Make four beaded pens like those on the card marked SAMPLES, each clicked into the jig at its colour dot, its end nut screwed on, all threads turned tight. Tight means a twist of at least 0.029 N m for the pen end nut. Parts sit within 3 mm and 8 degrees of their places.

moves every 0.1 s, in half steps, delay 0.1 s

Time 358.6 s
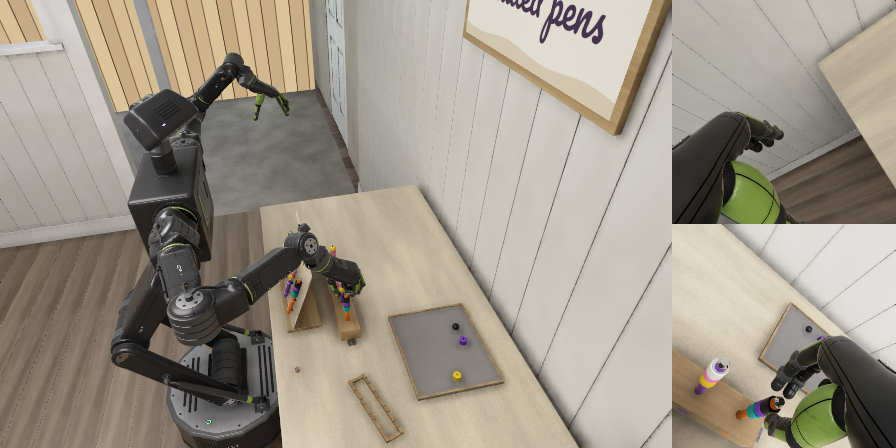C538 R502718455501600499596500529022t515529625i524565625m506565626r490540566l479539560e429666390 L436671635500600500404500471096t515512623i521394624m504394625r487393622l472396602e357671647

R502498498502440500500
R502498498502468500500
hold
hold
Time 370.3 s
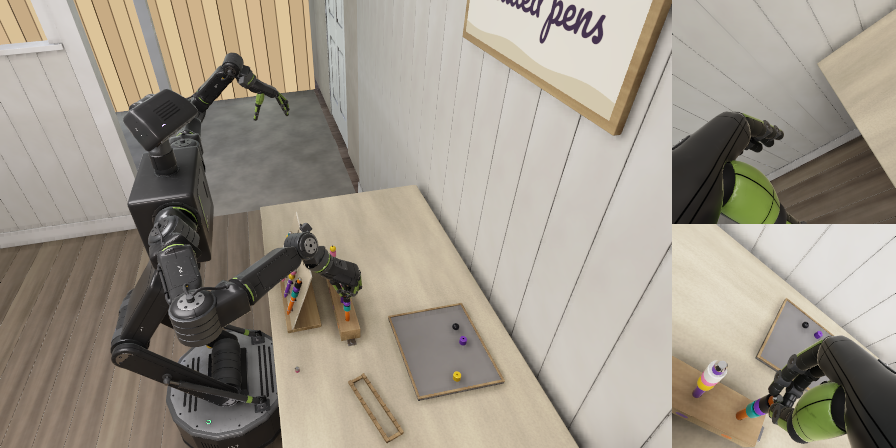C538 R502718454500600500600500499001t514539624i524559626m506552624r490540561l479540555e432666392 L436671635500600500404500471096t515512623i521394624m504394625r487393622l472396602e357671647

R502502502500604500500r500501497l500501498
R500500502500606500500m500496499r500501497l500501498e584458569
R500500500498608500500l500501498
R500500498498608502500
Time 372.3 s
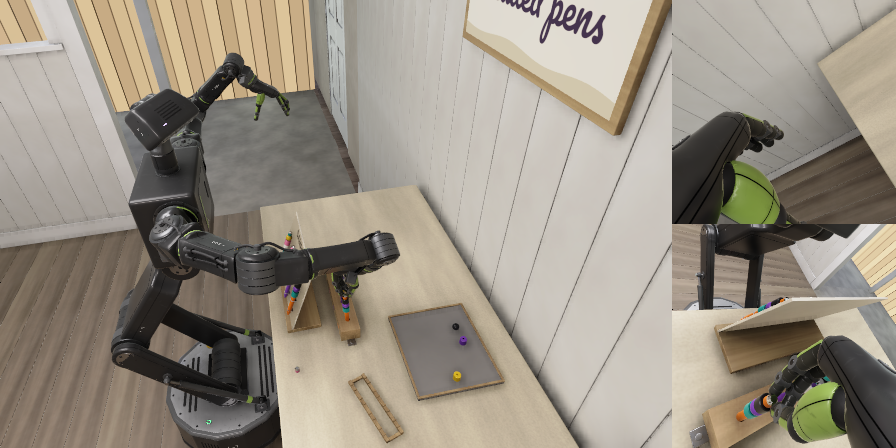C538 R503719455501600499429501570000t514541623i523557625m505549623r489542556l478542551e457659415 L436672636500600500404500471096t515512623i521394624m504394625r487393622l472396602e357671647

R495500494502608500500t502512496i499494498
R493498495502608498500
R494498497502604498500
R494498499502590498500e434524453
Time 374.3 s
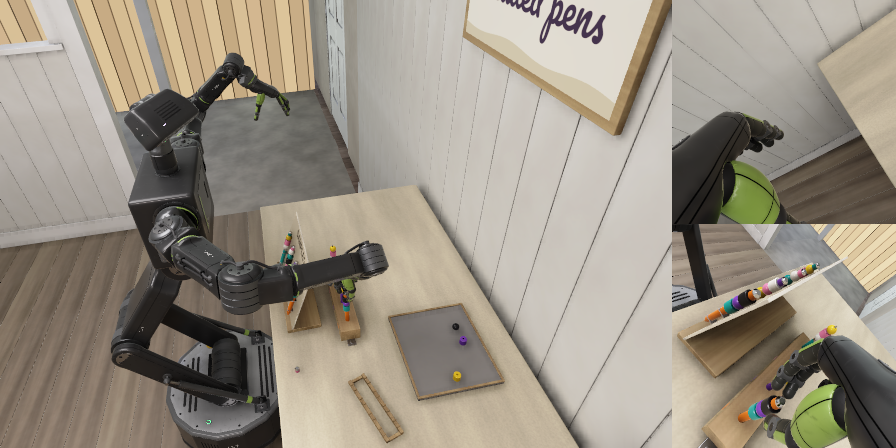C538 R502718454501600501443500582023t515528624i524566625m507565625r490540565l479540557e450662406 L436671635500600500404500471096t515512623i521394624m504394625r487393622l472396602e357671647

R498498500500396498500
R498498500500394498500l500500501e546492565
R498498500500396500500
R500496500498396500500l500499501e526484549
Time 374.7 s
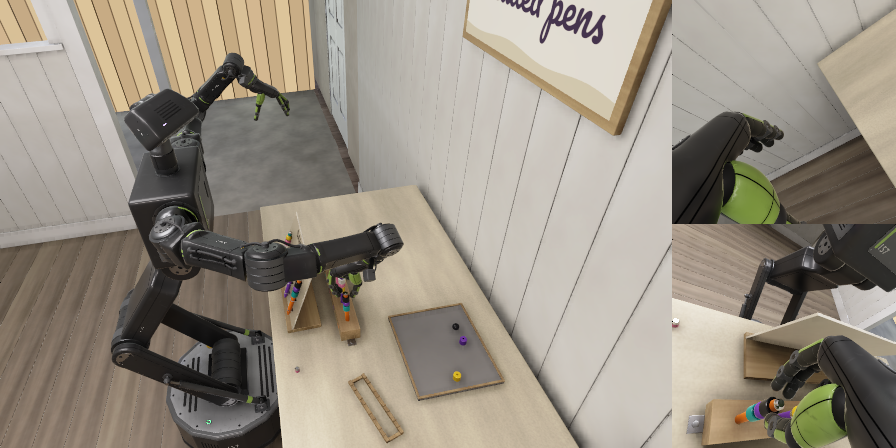C538 R502718455501600502402500518022t515528624i524565625m507565625r490540566l478540559e461661420 L436671635500600500404500471096t515512623i521394624m504394625r487393622l472396602e357671647

R500498500498396498500e512466539
R498498500500396498500
R498498498500398500500
R498498498500396500500
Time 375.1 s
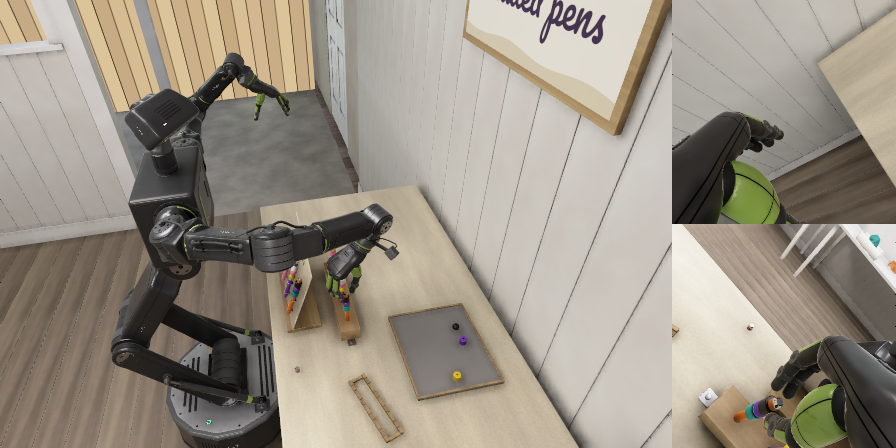C538 R502719455500600501417501445022t515528624i524565625m507565625r490540566l478539560e464656428 L436671636500600500404500471096t515512623i521394624m504394625r487393622l472396602e357671647

R498498498500396500500e487476489
R498498498500398500500
R498498498500398500500
R498498498500398500500
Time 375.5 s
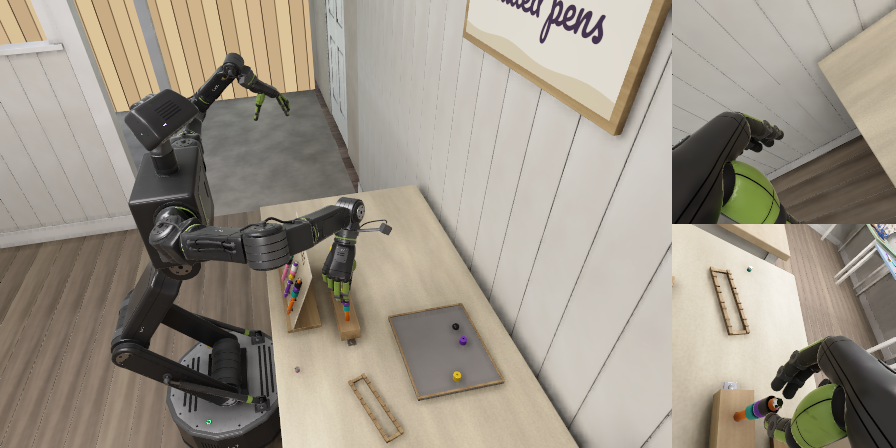C538 R502718455500600501489501401022t515528624i524565625m507565625r490540566l478539560e460651423 L436671636500600500404500471096t515512623i521394624m504394625r487393622l472396602e357671647

R496498496500398500500
R496498496500398500500
R498498496502398500500
R498498498502398500500
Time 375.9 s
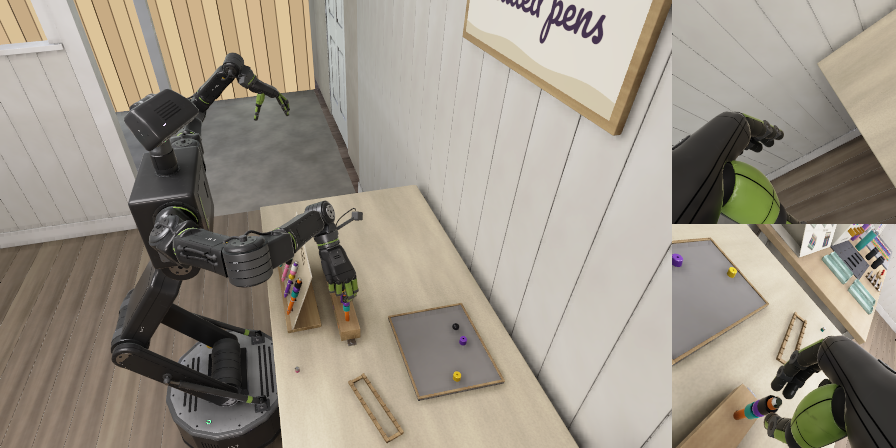C538 R502718455500600500554500416022t515528624i524565625m507565625r490540566l478539560e453651414 L436671635500600500404500471096t515512623i521394624m504394625r487393622l472396602e357671647

R498498498500398500500
R498500496500400500500
R498498496502412500500
R498498496502430500500
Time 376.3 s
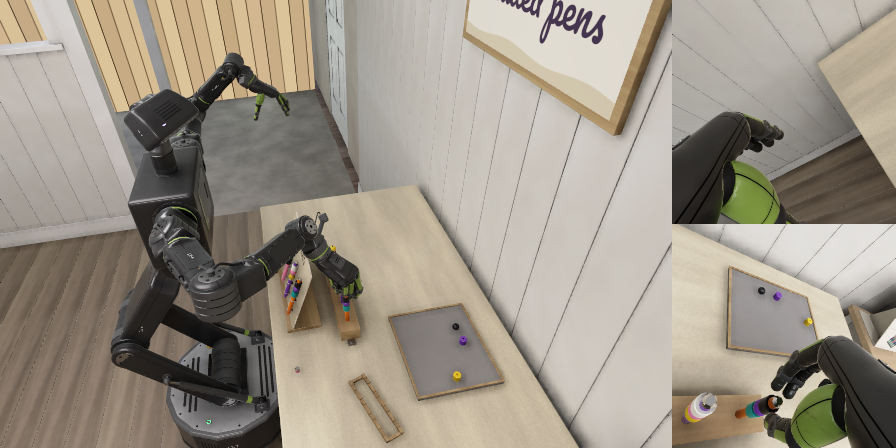C538 R502718455500600499597500475022t515528624i524565625m507565625r490540566l478539560e439658398 L436671635500600500404500471096t515512623i521394624m504394625r487393622l472396602e357671647

R500498498502460500500
R502498498
hold
hold
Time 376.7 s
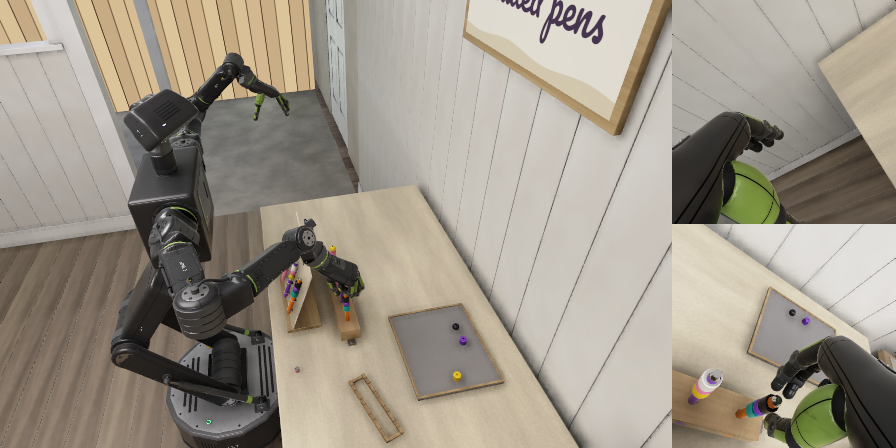C538 R502718455500600500600500500022t515528624i524565625m507565625r490540566l478539560e432663392 L436671635500600500404500471096t515512623i521394624m504394625r487393622l472396602e357671647

R500500500t500505500i500495500m500495500
R502500500
R502500500i500495500m500495500
R500500500500504500500t500504500i500495500m500495500
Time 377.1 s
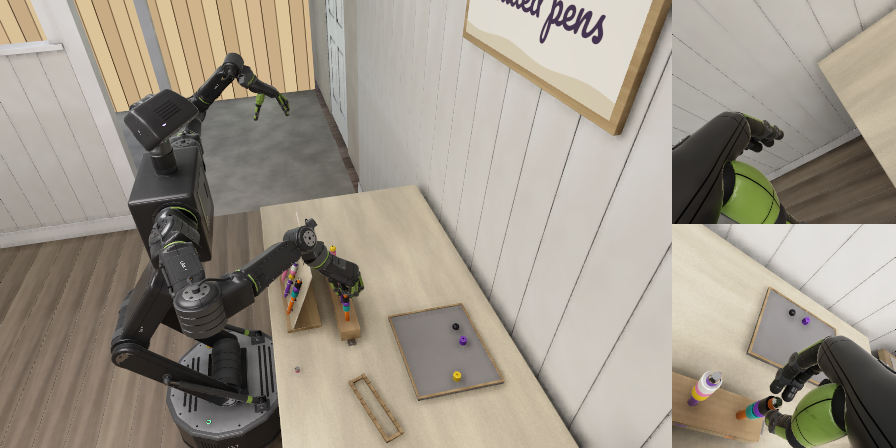C538 R502718455500600500600500499014t515532624i524561625m507561625r490540566l478539560e432663393 L436671635500600500404500471096t515512623i521394624m504394625r487393622l472396602e357671647

R500500500500528500500t499504500i500495500m500495500
R498502500500554500500t499504500i500495500m500495500
R500502502498578500500i500494500m500495500
R500500502498594500500t501503499i499498499m500499499e576458566
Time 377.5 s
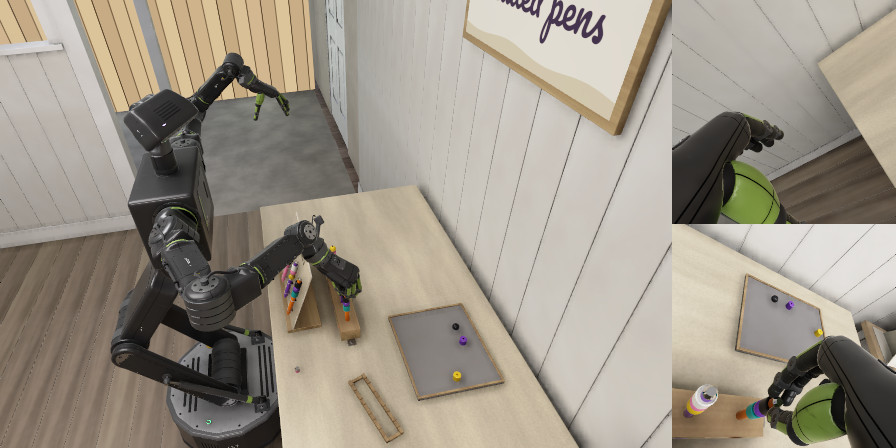C538 R502719455500600500596500472006t514535625i524556626m507556626r490540566l478539560e436661395 L436671635500600501404500471096t515512623i521394624m504394625r487393622l472396602e357671647

R500500502498602498500t502508497i499496498m499497498r500500498l501500499
R500498500498604498500t503514495i498495497m499495497r500500497l501500497
R500498500498602500500t503515495m499493497
R500498498498602500500i498494498m500492497r500500497e554492570
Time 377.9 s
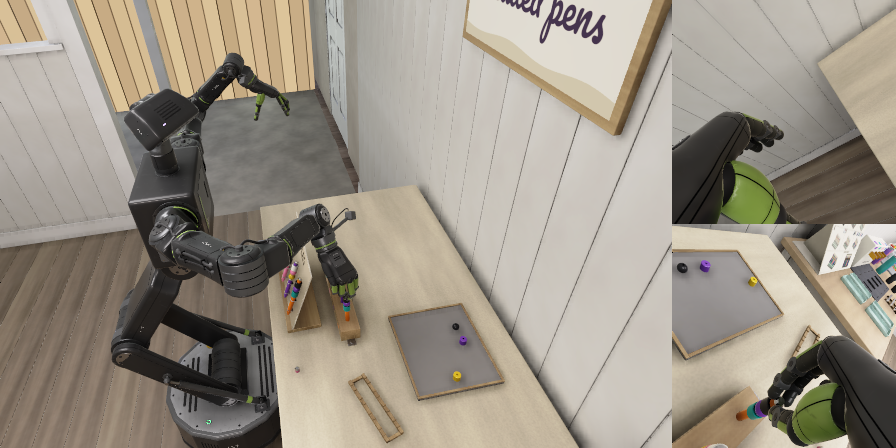C538 R502719455501600500551500414003t514537624i524555625m506556625r490540564l479539558e451654410 L436672635500600500404500471096t515512623i521394624m504394625r487393622l472396602e357671647

R498498498498602500500m500492496r500500497l501501497e543492564
R498498498500602500500e535488560
R500498498500602498500t504512496r500500497
R500498498498602498500r500500497l500500498
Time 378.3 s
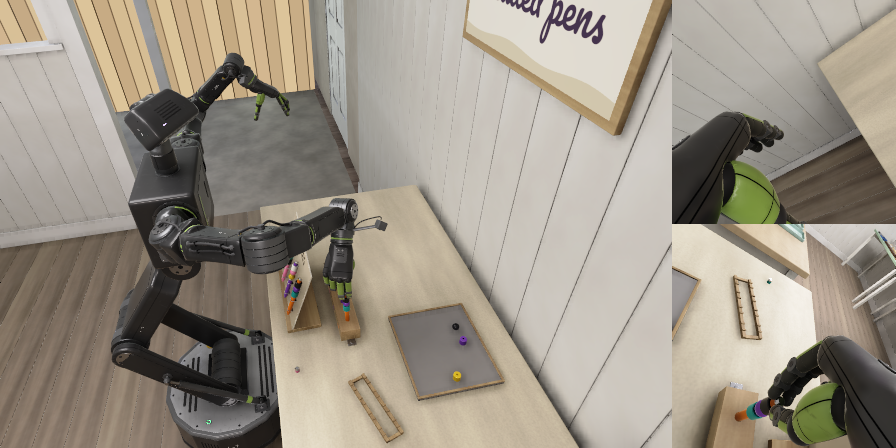C538 R503719455500600500478500403003t513538624i524555625m507556626r491540561l479540555e461653424 L436672635500600500404500471096t515512623i521394624m504394625r487393622l472396602e357671647

R500498498500602500500
R500498496500600498500e512516515
R500498496500602498500r499501498l500501498
R500498496500600498500
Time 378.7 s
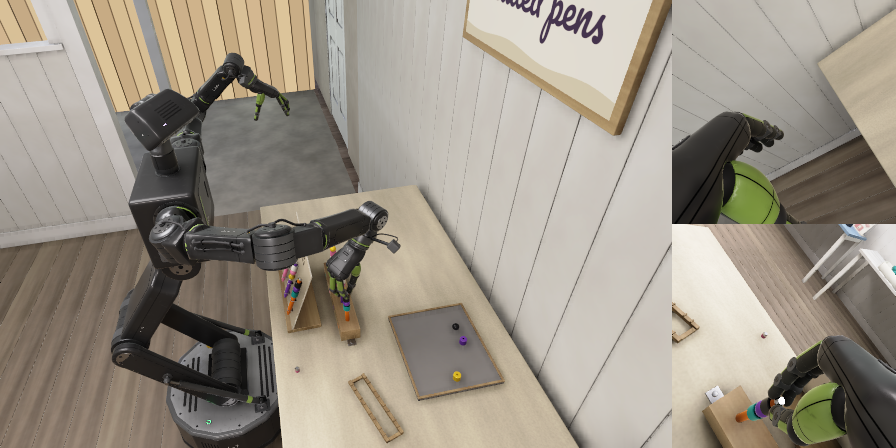C538 R503719455500600499416500445003t514538624i524555625m507556625r491540559l479540553e465656429 L436672635500600500404500471096t515512623i521394624m504394625r487393622l472396602e357671647

R498500496500600498500
R498500496500600498500
R498498496500602500500r500502499l500501499e477504458
R497498494500602500500
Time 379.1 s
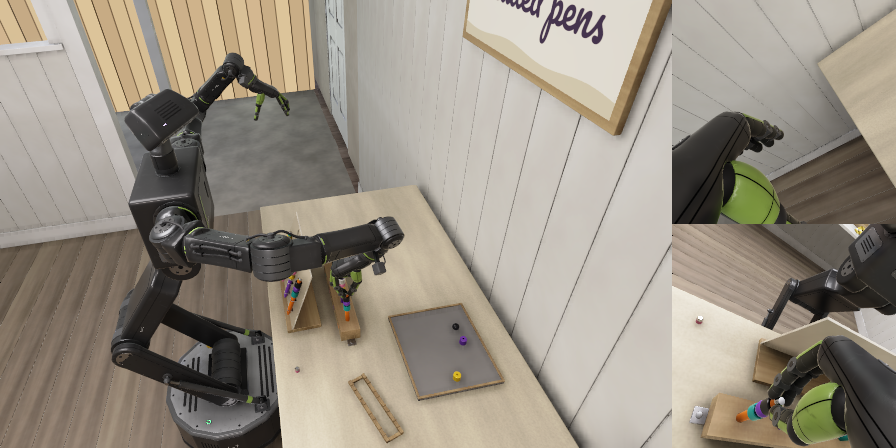C538 R503719455500600499402500518003t514537624i524555625m507556625r490541557l479541551e464660425 L436671635500600500404500471096t515512623i521394624m504394625r487393622l472396602e357671647

R498498496500602498500
R498498496500602498500
R498498496500602498500
R496498496500600498500
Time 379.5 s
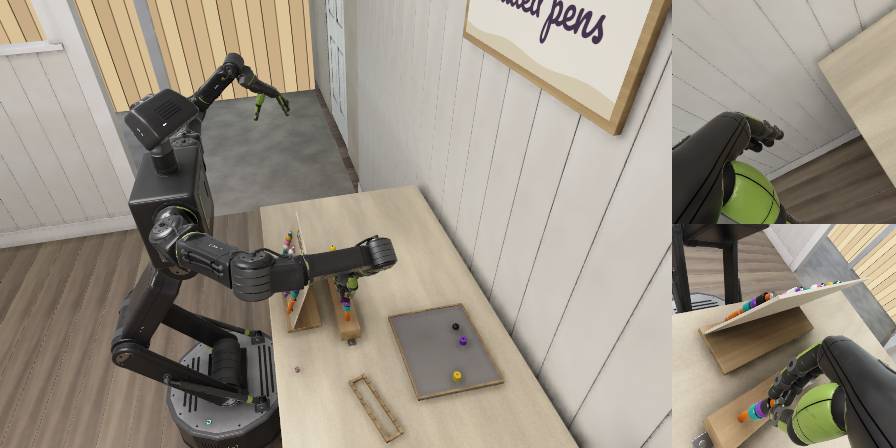C538 R503719455499600499441500581003t514537624i524555625m507556625r490542556l478542551e455660412 L436671635500600500404500471096t515512623i521394624m504394625r487393622l472396602e357671647

R496498498500586498500
R496498500500568498500
R498498500500540498500t505512496m499491496
R498498500
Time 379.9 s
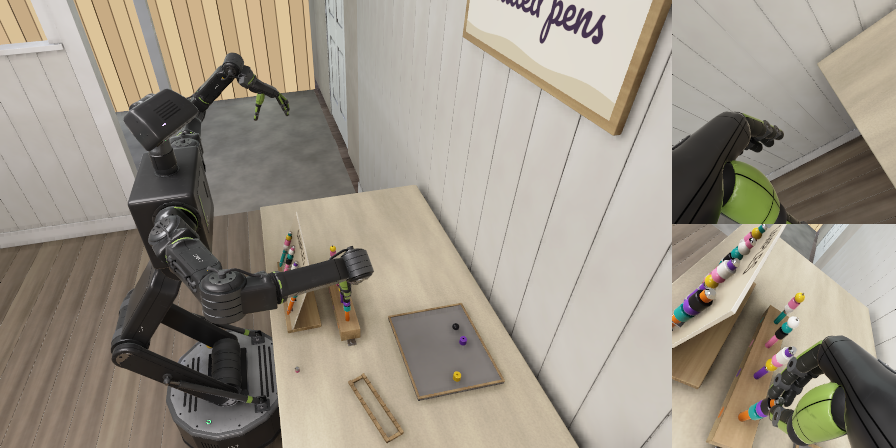C538 R503719455499600499495501600003t514537624i524555625m507556625r490542556l478542551e443661400 L436671635500600500404500471096t515512623i521394624m504394625r487393622l472396602e357671647

R498498500500502498500
hold
hold
hold
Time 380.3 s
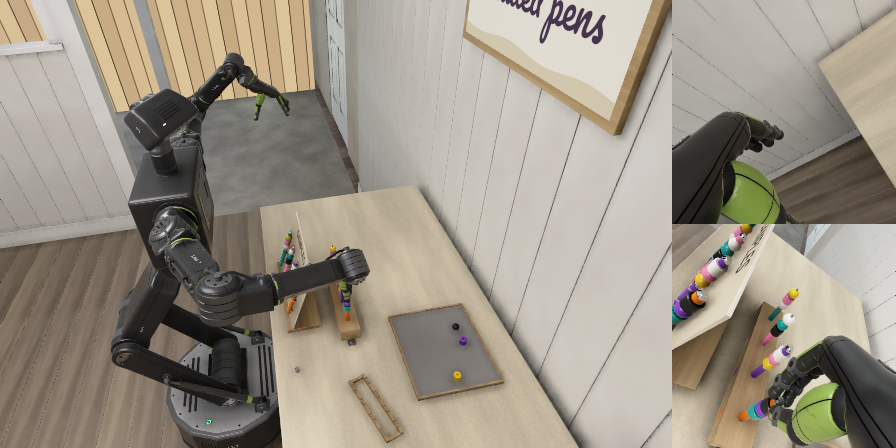C538 R503719455500600499498501600003t514537624i524555625m506555625r490542556l478542551e441662398 L436671635500600500404500471096t515512623i521394624m504394625r487393622l472396602e357671647

hold
hold
R498496500
hold
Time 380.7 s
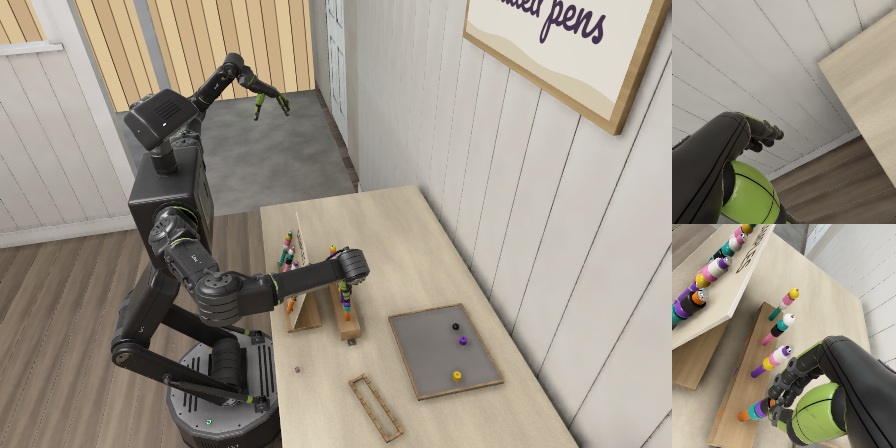C538 R503719455500600499498501600003t515537624i524555625m506555625r490542556l478542551e441662398 L436671635500600500404500471096t515512623i521394624m504394625r487393622l472396602e357671647

hold
Rt502506498i499496499m500496498
R498494498t499500500i500499500m500501500
Rt500498500i500502500m500502500
Rt500496500i500504500m500504500
Rt501490500i501511500m500511500r500499502l500499501
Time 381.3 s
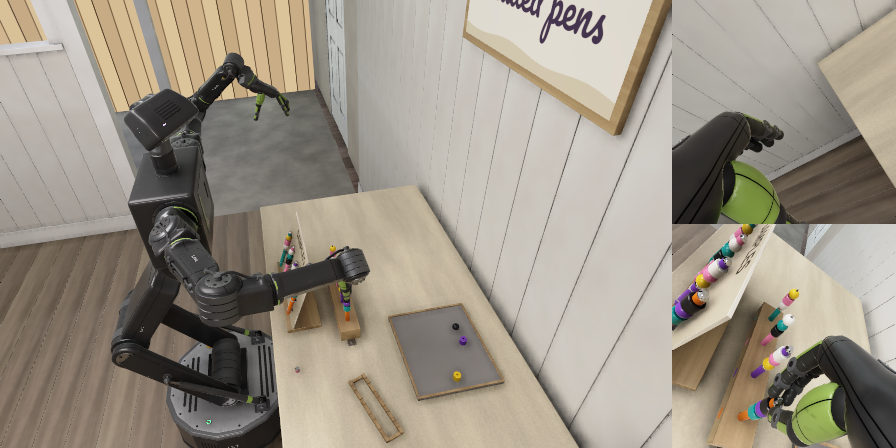C538 R503718454500600499498501600007t514535624i524557626m506557625r490542556l478542551e441662398 L436671635500600500404500471096t515512623i521394624m504394625r487393622l472396602e357671647

Rt501490500i500512499m500512500r500497503l500498505
R498498500t500494500i500507499m500508500r500498506l500499504
R498490500t500499500i499502500m500502500r500499504l501498504
R498478498m500499500r500500503l501499504
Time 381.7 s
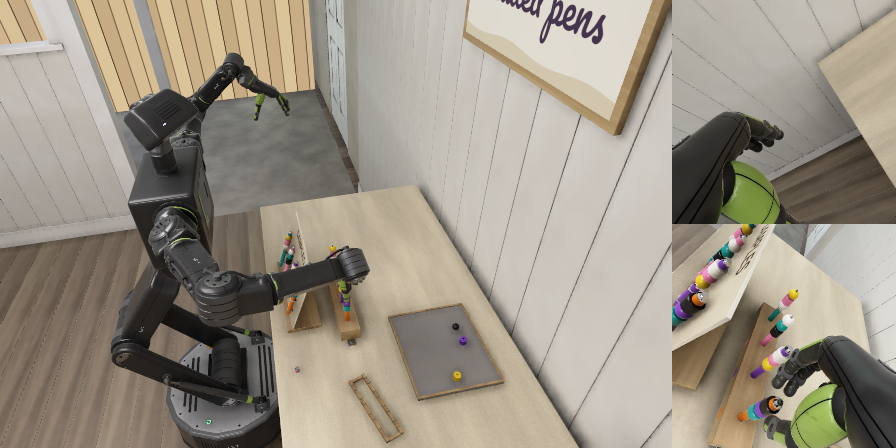C538 R503718455500600499498501600027t515526624i524568625m506568625r490540561l478540555e441662398 L436671635500600500404500471096t515512623i521394624m504394625r487393622l472396602e357671647

R496460496500496500500r500500502l501499504
R489448491500492500500r500500502
R475456477500484500500r500500502
R461476462500474500500r500500502l500500501
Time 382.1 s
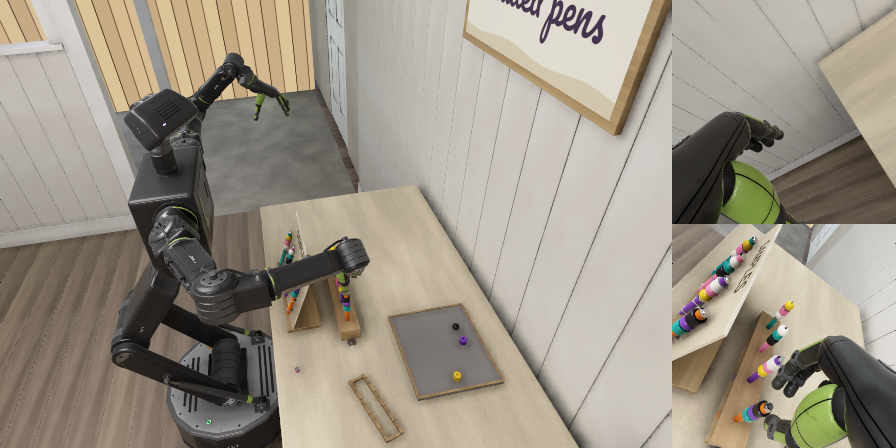C538 R501709453500600499494501600025t515527624i523567626m506567625r490540564l479539559e440660398 L436671635500600500404500471096t515512623i521394624m504394625r487393622l472396602e357671647

R452500453502468500500r500500502
R448518452502466500500
R450530451500464500500
R450534453500462500500
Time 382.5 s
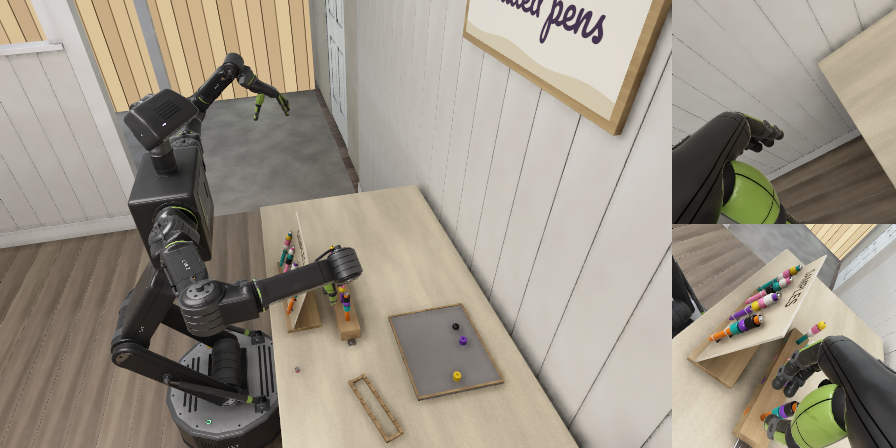C538 R491711443501600500470500595025t515527624i523567626m506567625r490540566l479539559e434663394 L436671635500600500404500471096t515512623i521394624m504394625r487393622l472396602e357671647

R453538455500464502500
R455540457500464502500
R455542459500464500500
R455546459500464500500
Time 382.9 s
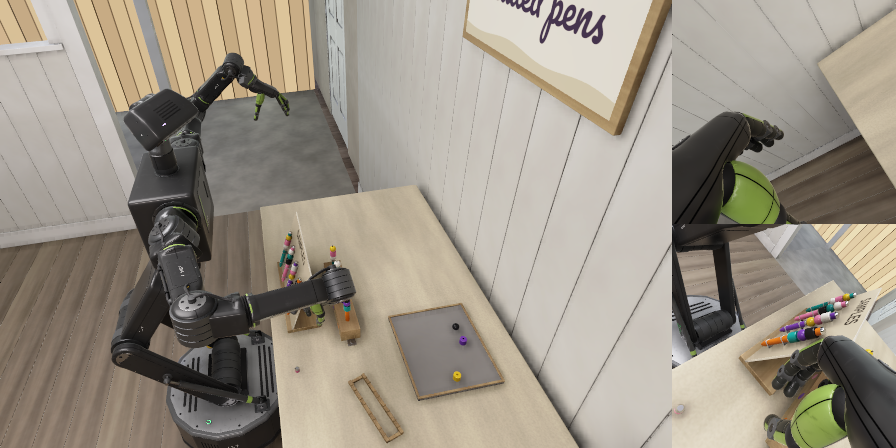C538 R482720433501600501445500584025t515527624i523567626m506567625r490540566l479539559e429667390 L436671635500600500404500471096t515512623i521394624m504394625r487393622l472396602e357671647

R459548460500464500500
R462552464500464500500
R464556468498464500500
R469558471498466500500
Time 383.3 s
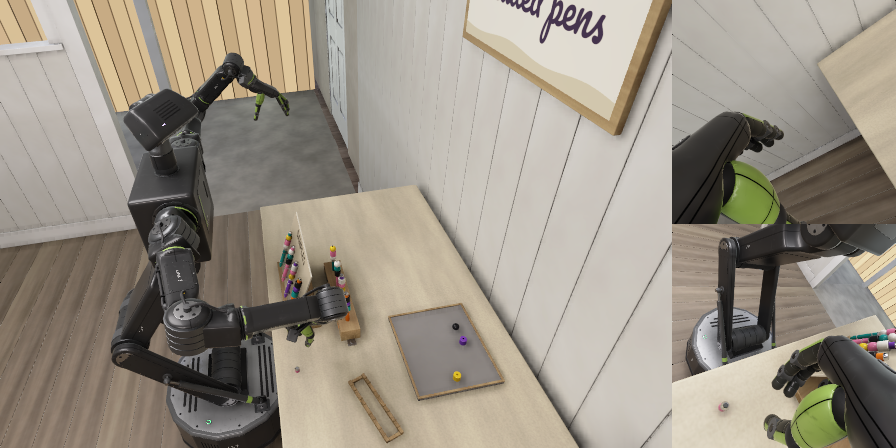C538 R472733424501600501422501563025t515527624i523567626m506567625r490540566l479539559e425671388 L436671635500600500404500471096t515512623i521394624m504394625r487393622l472396602e357671647

R477560476500472500500
R484556484500478500500
R491544491500486500500
R496528496500494500500
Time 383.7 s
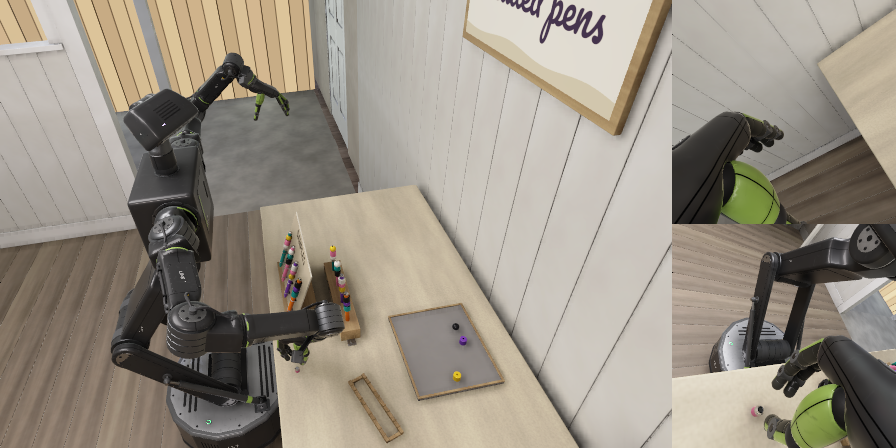C538 R469744420501600501413500550025t515527624i523567626m506567625r490540566l479539559e426673389 L436671635500600500404500471096t515512623i521394624m504394625r487393622l472396602e357671647

R500512500
hold
hold
R498498500
hold
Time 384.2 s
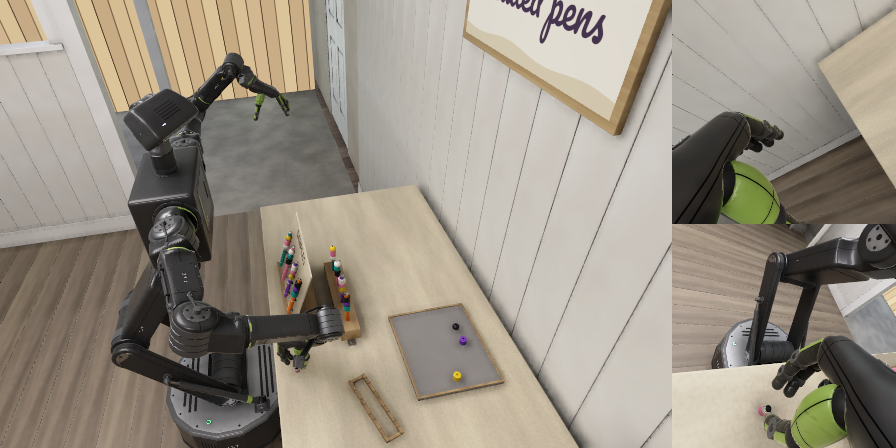C538 R469746420501600501413501548025t515527624i523567626m506567625r490540566l479539559e427673389 L436671635500600500404500471096t515512623i521394624m504394625r487393622l472396602e357671647

R500504502
R502512504
R502522502
R500528500
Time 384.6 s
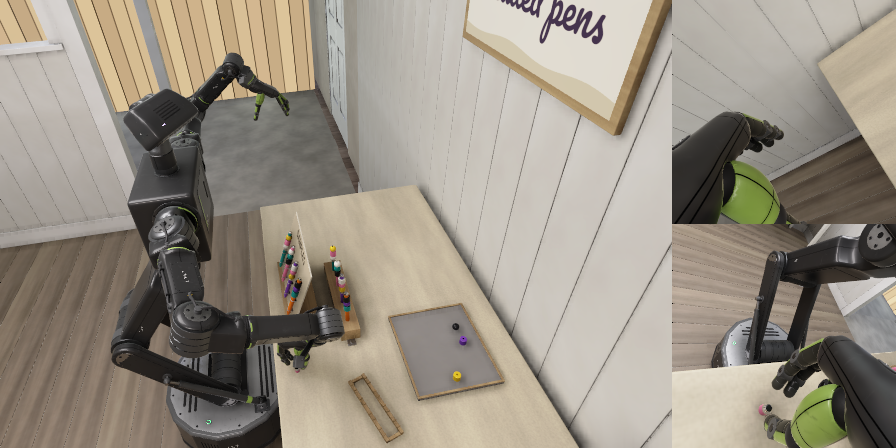C538 R469748421501600501413501549025t515527624i523567626m506567625r490540566l479539559e427673389 L436671635500600500404500471096t515512623i521394624m504394625r487393622l472396602e357671647

R498526500
R498516500
R500508500
hold
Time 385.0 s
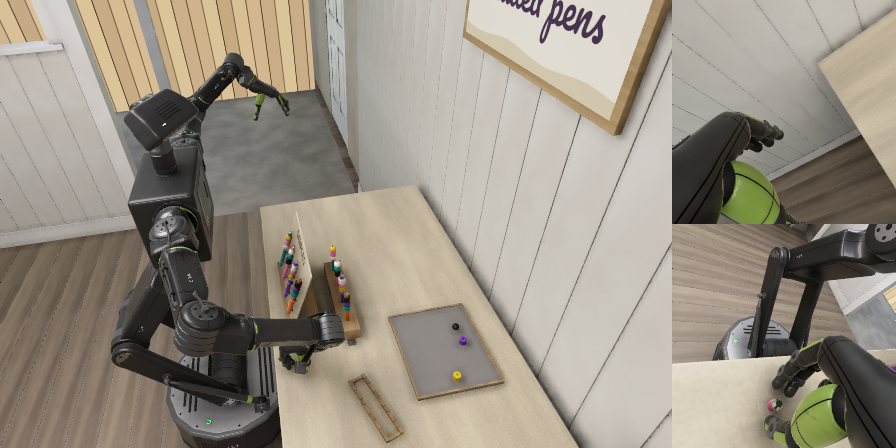C538 R469753421501600501413501549025t515527624i523567626m506567625r490540566l479539559e429674390 L436671635500600500404500471096t515512623i521394624m504394625r487393622l472396602e357671647

hold
R498498498
hold
Rt500504500i500494500m500495500
hold
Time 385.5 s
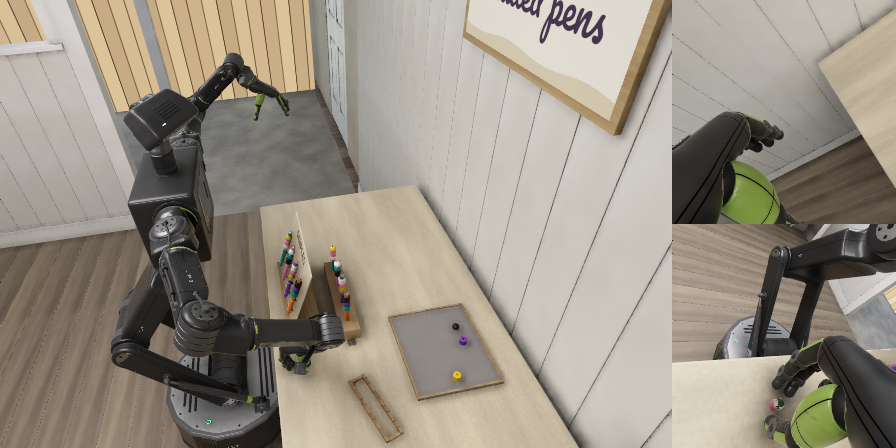C538 R469754421501600501413501549025t515527624i523567626m506567625r490540566l479539559e429674390 L436671635500600500404500471096t515512623i521394624m504394625r487393622l472396602e357671647

Rt500504500i500494500m500495500
Rt500504500i500494500m500495500
Ri500494500m500495500
Rt500504500i500494500m500495500
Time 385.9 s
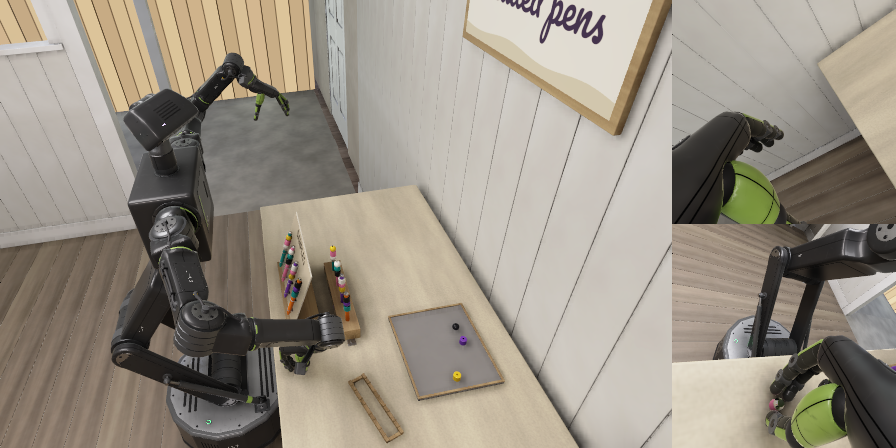C538 R469754421501600501413501549014t515531624i524560626m506561625r490540566l479539559e429674390 L436671635500600500404500471096t515512623i521394624m504394625r487393622l472396602e357671647

Rt500504500i500493499m500495500
Rt500504500i500494499m500495500
Rt500501499i500498499m500499499
Rt500506498i499498499m500498498r500500499l500500499
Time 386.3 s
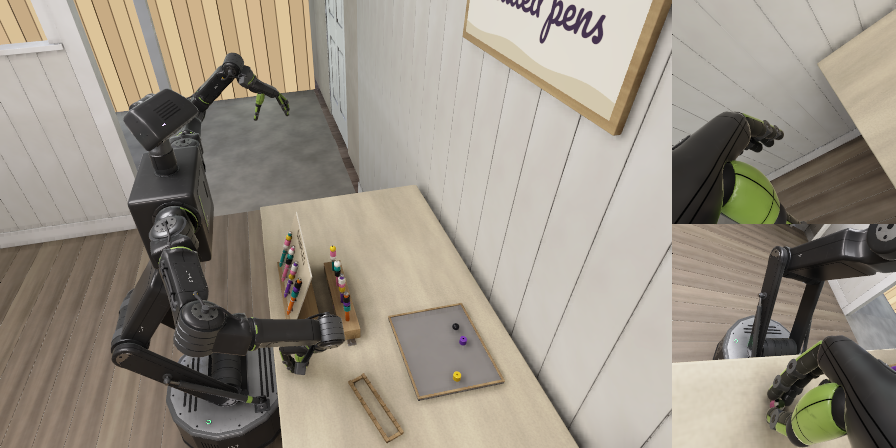C538 R469753421501600501413501549006t515534625i524553626m506556626r490540566l479539559e429674390 L436671635500600500404500471096t515512623i521394624m504394625r487393622l472396602e357671647

Rt501510497i499497499m500497498r500500497l501500497
Rt501509497i499497499m500496498
R500494500i499496499r500500497
R500482500t500507498m500494498r500500497l501501497
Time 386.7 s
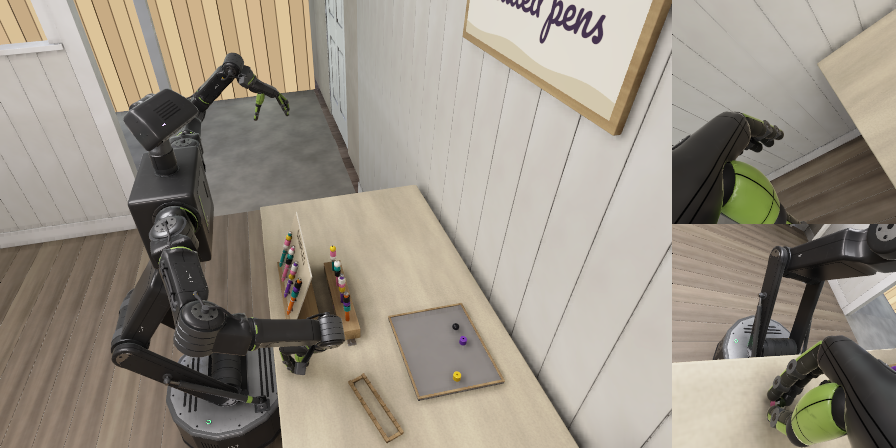C538 R469754421501600501413501549004t516536624i524553625m506556625r490540563l479539557e429674390 L436671635500600500404500471096t515512623i521394624m504394625r487393622l472396602e357671647

R500464502
R500442502500498500500r500500497
R498420504500490500500t500508498m499495498r500501497l500500498
R497406506500480500500
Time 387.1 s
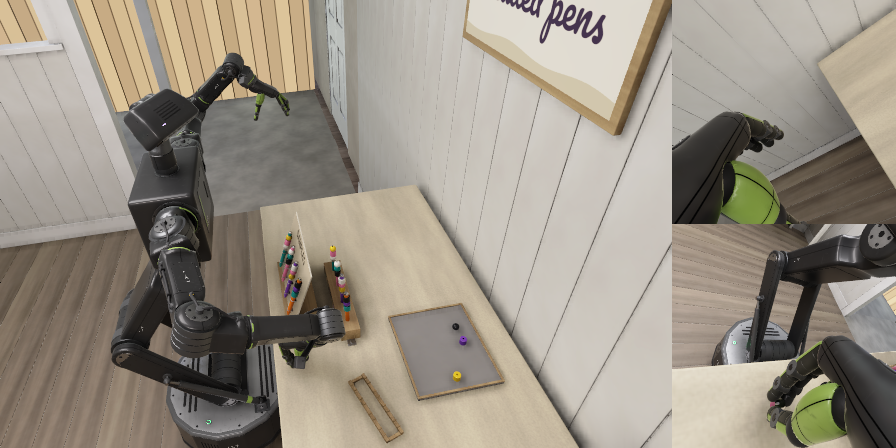C538 R469746421501600501412501548004t516535624i524552625m507556626r490540560l479540554e427673389 L436671635500600500404500471096t515512623i521394624m504394625r487393622l472396602e357671647

R497400512500472500500
R498406518500466500500r499501498l500501498
R497418523498466502500
R495432525498470502500e517474510
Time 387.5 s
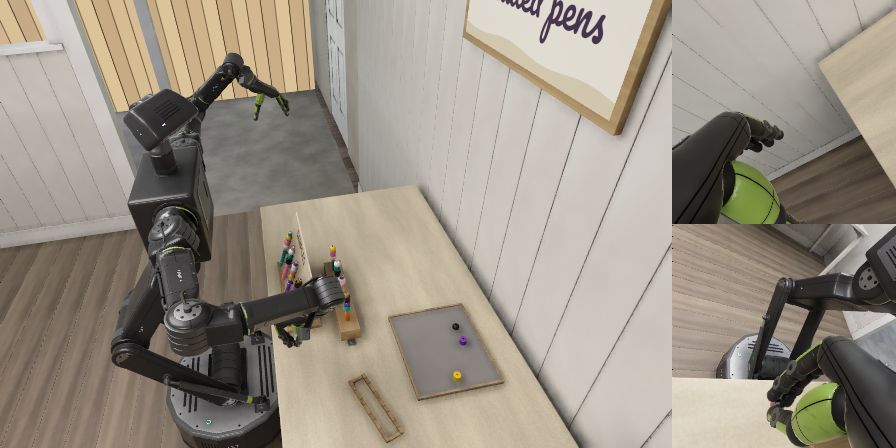C538 R468726423502600501405502530003t516536624i524552626m506556626r490541558l479540552e426671389 L436671635500600500404500471096t515512623i521394624m504394625r487393622l472396602e357671647

R495444527500474500500r500502499l500501499e520458514
R494442535500472500500e520442518
R490438549500468502500e525438523
R485444564500466502500e532440531
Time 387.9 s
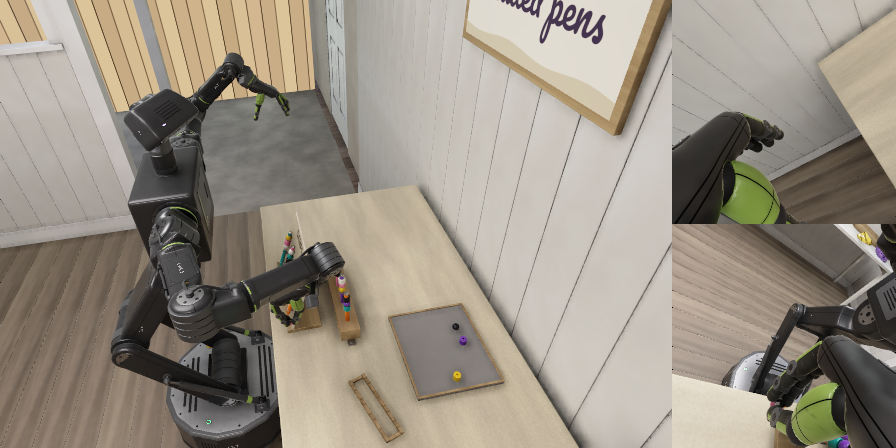C538 R467712429502600501400502508003t516536624i524552626m506556626r490542556l478541551e430662392 L436671635500600500404500471096t515512623i521394624m504394625r487393622l472396602e357671647

R484456576500464500500e536444536
R485468580500462500500e543450545
R487476584500462500500e548454553
R494480587502464500500e551454563
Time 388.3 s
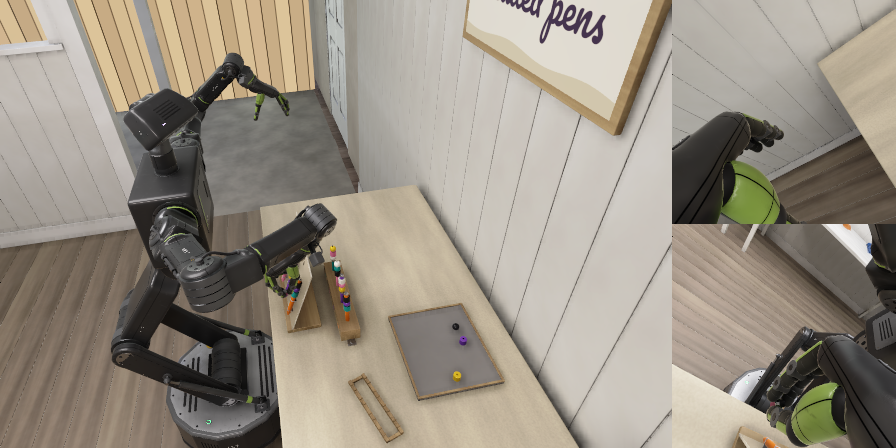C538 R464702445502600500402502481003t516536624i524552626m506556626r490543556l478542551e438650400 L436671635500600500404500471096t515512623i521394624m504394625r487393622l472396602e357671647

R504480588502464502500
R517480583500464502500
R533480579502464500500
R546480571502462500500e542466588
